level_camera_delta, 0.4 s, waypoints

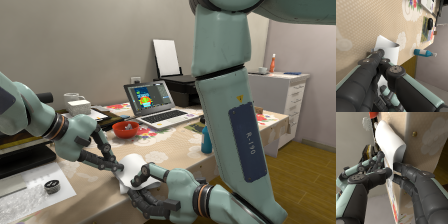R -73 331 440, -79 26 56, 13 95 -27, 0, tips 0 -11 175, 15 9 177, -15 9 177. L -145 287 525, 55 64 53, 46 -77 45, 0, tips 0 -26 174, 15 -28 191, -15 -26 191. Camera 362, 0 29 96, 100 -1 0

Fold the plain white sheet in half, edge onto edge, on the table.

R500500500t500500500i500500500m500499500 L478500544501490501500t500484489i500510499m500510499
